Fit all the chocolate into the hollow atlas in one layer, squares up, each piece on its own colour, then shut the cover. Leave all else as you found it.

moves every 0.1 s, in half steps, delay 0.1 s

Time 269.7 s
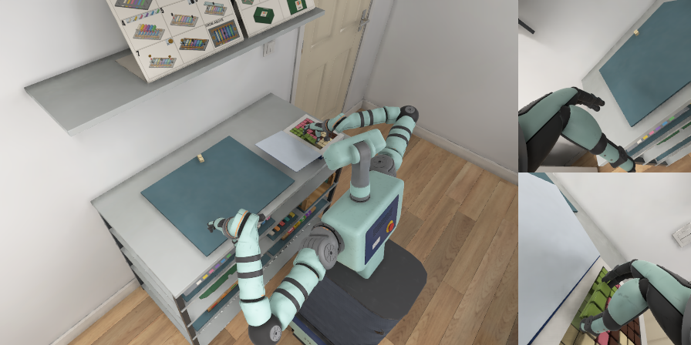C548 R572771557487598513427482566062t513502604i518577605m503577605e669719538 L479737394500600500579500439081t513510603i518411604m503410605e513737322

R503514496
R502516498502500500500
R502516498
R502514498
R500508500
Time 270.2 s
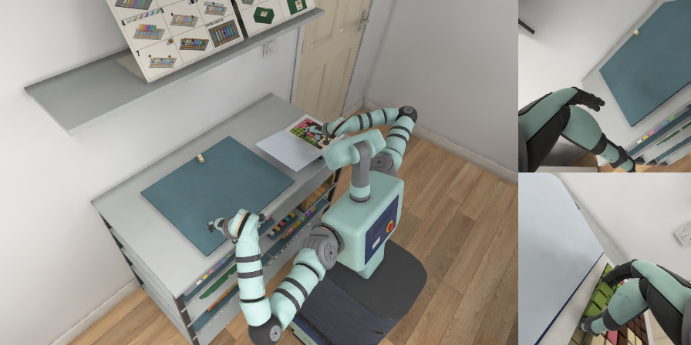C548 R572776557487598514427481566062t513502604i518577605m503577605e668720539 L479737394500600500579500439081t513510603i518411604m503410605e513737322

R498502502
R497500504
R497498506
R497496504
hold
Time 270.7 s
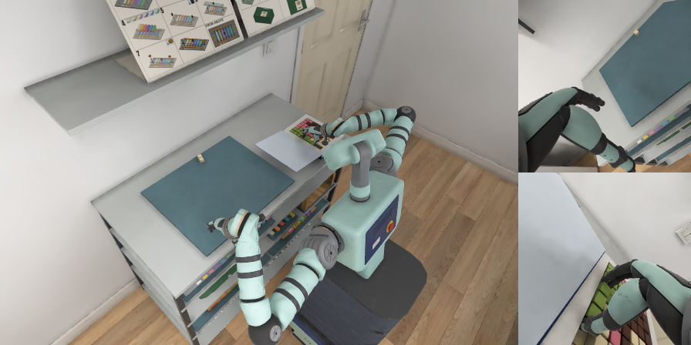C548 R571776558487598514427481566062t513502604i518577605m503577605e667721539 L479737394500600500579500439081t513510603i518411604m503410605e513737322

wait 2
Rt499502500i500499500m500499500
Rt500499500i500499500m500499500
Ri500501500m500501500
Rt500499500i500502500m500502500
Rt500499500i500503500m500503500
